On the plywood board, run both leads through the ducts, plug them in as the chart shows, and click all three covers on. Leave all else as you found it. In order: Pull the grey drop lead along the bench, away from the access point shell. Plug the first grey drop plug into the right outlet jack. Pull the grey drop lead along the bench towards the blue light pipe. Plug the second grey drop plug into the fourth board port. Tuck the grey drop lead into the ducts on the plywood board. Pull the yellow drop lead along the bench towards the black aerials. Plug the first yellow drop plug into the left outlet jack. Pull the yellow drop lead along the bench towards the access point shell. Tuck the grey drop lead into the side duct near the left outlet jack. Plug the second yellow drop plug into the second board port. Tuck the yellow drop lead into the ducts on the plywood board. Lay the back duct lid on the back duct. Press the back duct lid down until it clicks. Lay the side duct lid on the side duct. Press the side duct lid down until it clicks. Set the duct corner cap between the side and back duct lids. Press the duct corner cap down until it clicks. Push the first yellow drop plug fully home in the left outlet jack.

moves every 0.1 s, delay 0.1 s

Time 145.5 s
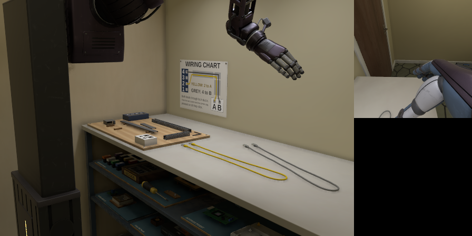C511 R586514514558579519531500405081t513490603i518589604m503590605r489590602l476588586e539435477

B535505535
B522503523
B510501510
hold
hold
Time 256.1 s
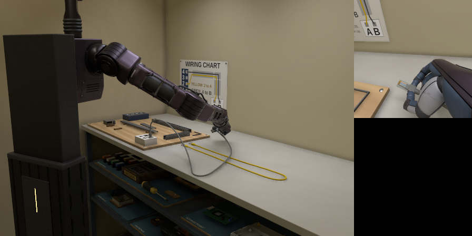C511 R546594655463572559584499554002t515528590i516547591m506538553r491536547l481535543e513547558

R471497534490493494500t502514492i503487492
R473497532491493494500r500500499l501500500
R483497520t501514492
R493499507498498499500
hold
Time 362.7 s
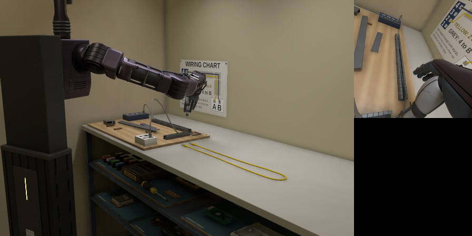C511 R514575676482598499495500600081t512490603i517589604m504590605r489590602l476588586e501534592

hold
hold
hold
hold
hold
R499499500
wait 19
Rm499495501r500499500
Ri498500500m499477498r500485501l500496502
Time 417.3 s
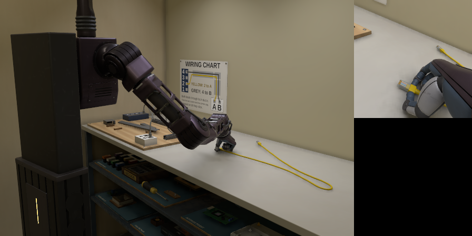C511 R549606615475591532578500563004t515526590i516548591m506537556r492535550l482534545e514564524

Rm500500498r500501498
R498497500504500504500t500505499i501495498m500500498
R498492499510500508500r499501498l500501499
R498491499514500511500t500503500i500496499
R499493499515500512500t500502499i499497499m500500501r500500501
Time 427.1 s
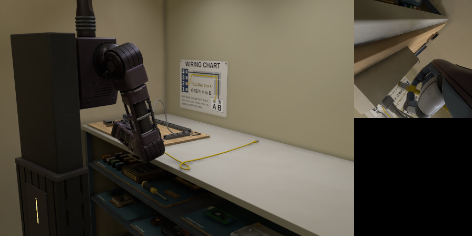C511 R467587642582502558443517580003t514527591i515547592m506538553r492536547l482535542e478581542

R501500501
hold
hold
hold
R499502500
R499503500
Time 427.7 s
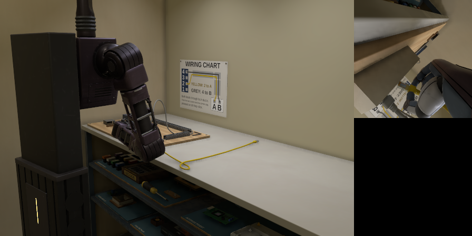C511 R467587643582502558443517580003t514527591i515547592m506538553r492536547l482535542e478581542

hold
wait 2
R499501500
R499503500
hold
hold
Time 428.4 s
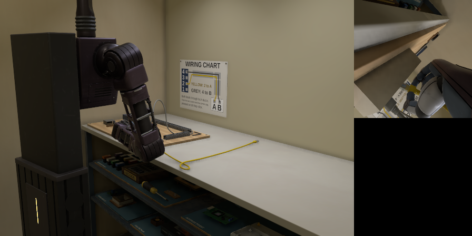C511 R467588642582502558443517580003t514527591i515547592m506538553r492536547l482535542e478581542

Rt502518489i504483488
Rt502517491i503485490
Rt503521487i504481486
R498500501t504523484i505479483
R496500501t504526482i505477480
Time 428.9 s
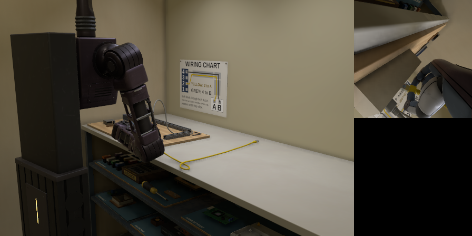C511 R467588642582502558443517580003t513527590i516547592m506538553r492536547l482535542e478581542

R495501501t505526482
R495500501501500500500t504522486i504480485m500500499r500501499l500501500
R497500500505500503500t504518490i504483489
R499500499509500507500t504516491i503485491
R501500498510500509500t504520488i503483488
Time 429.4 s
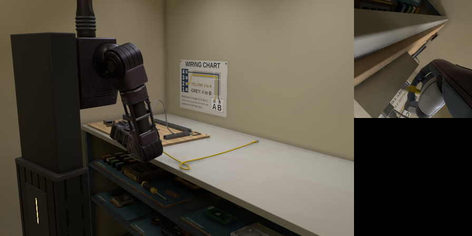C511 R465588643582502558443515581003t513527591i516546592m506538552r492537547l482536542e476581542

R501500498510500510500t505523486i505480486m500500501r500499500l500499500
R502500498509498510500t505525483i505478482
R502500498506496510500t505521487i504481486
R503499499500494509500t504517491i503485491
R502499501496493507500
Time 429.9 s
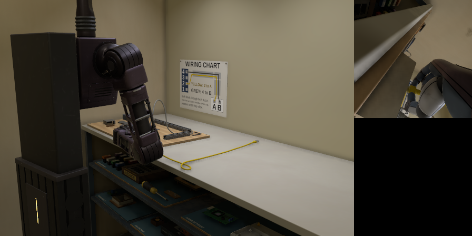C511 R466589641579507560440490580003t512527591i516546592m506538552r492536546l481535542e478582538

R502499502494497505500
R501500502494504504500i503485490
R500500502495510503500
R499500501497513503500
R500500501498513502500
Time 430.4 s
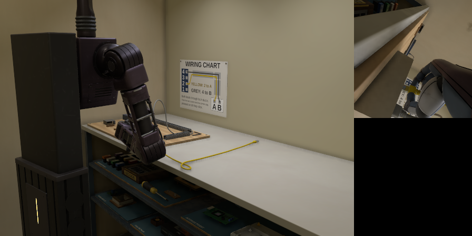C511 R467589642579520558442491581003t513527591i516546592m506538553r492536546l481535542e478581539

R500500501499511502500
R500500501499502502500
R500500500498493502500
R501500500498488502500e524496495
R501500500499487502500
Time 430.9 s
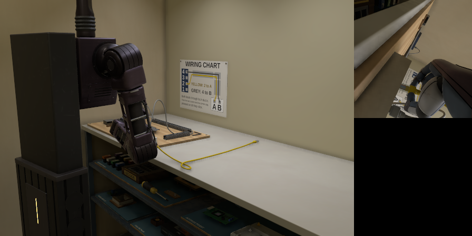C511 R467589642584524549452491587003t513527591i516546592m506538553r492536546l481535542e473582540

R500501500500489503500
R500501501501492504500
R500501502500501505500t504519490i504484489l501500501
R501501503500509505500t505522487i504481486
R501501503499511504500t505524484i505479483
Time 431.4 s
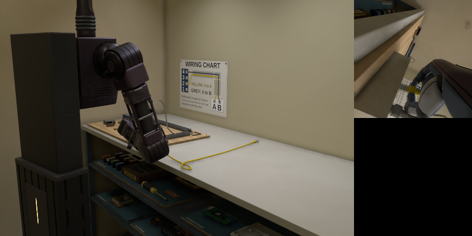C511 R468589642573530561439488578003t512527591i516546592m506538553r492536546l481535542e481580539

R501501502499509502500t506527482i506477481
R501502501499503501500t507529479i506476478
R500502500499496500500t508531476i507474475
R501502500499495499500
R501503501
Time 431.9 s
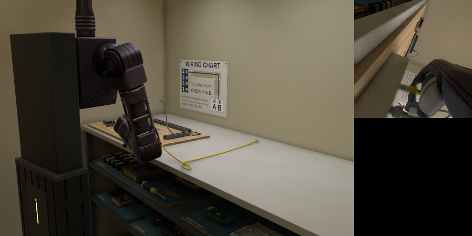C511 R468589642577533554447487584002t511528591i516546592m506538553r492536547l482535543e477581540

R500503501499500499500
R500504501498500499500
hold
hold
hold
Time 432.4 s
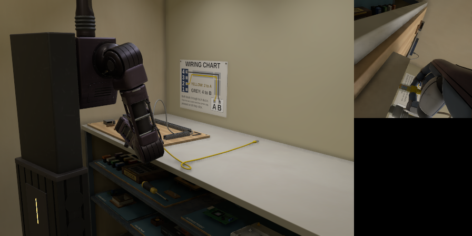C511 R468589642576533555445488583002t510529591i516547592m506538553r492536547l482535543e478581540

R499501501500500495500
R498498501500500490500
R498497501499500486500
R498496501499499485500t508528478i507474477
R498496500498498485500t507525482i506476481m500500499l500501499
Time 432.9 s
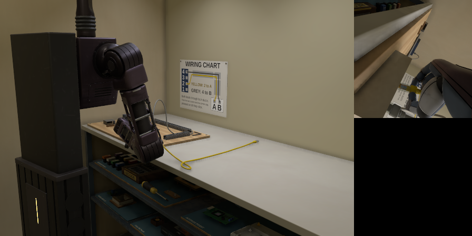C511 R468588643580524555444496583002t511529591i516547592m506538553r492536547l482535543e478581541

R498497500498498485500t506521487i504480486m500500498r499501499
R498498500497499484500t505517490i503484490
R499499500497499485500m499500500
R499499501499499491500t505517490m500500501l500499500
hold
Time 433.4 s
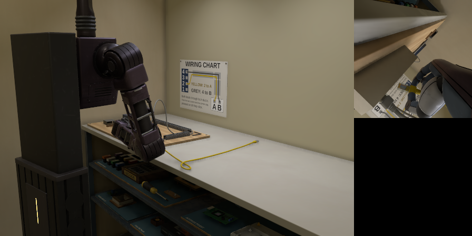C511 R467586642582504557443515581002t512528591i516547592m505538551r491537546l481536542e479580542

Rr500500501l500499501
hold
hold
hold
R498503499499502505500e499501501
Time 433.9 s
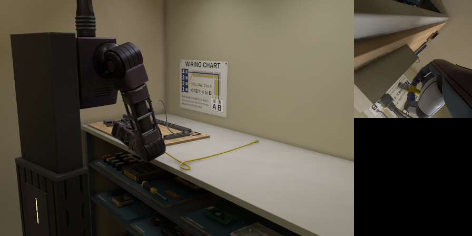C511 R467586643582502557443516581003t513527591i516547592m506538552r491537547l481535543e479580543

R498506498499504509500
R498504499499503507500
hold
hold
hold
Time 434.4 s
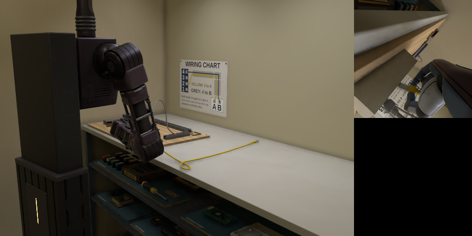C511 R467588642583510554445512583003t513527591i516547592m506538552r491537547l481535543e477581543

hold
R500502500
R500503500
hold
hold
R497501500
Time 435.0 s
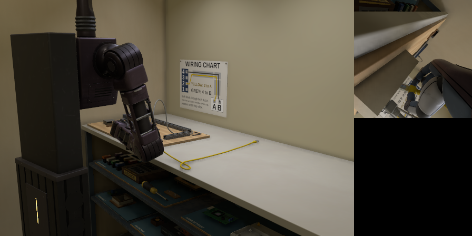C511 R467589642583510554445512583003t513527591i516547592m506538552r491537547l481535543e477581543

R495501500
R494501501
R495500502
hold
Rt504519490i503483489
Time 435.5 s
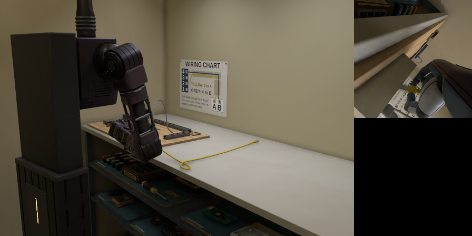C511 R465589642584510554445513583003t513527591i516547592m506538552r491537547l481535543e476581543

Rt505522487i504480486m500500501
Rt505525484i504478483
Rt506527481i506477480
R498500500501500501500t507530477i507474476
R499500499505500504500
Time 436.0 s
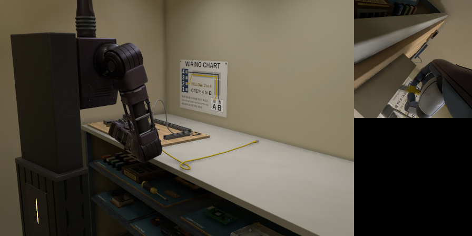C511 R465589642583510554445512583003t512527591i516546592m506538553r491537547l481535543e476581543

R500500498509500507500
R501500498511501509500t508531475i507474474
R501500498510500510500
R501500498508498510500i507473474
R502500498506496510500
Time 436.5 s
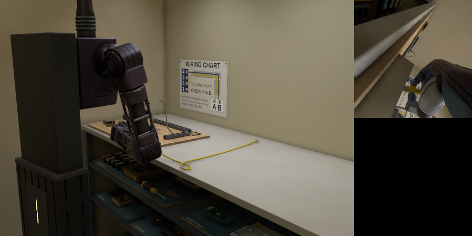C511 R465589641582512556445494583002t511528592i516546592m506538553r491537547l481535543e475582540

R503500499500494509500
R502500500496493507500
R501500501494497505500t507528479i506475478m500500499
R500500502494504504500t506524483i505477482m500500498r500500498l500501499
R500500502495510504500t505520488i504481487
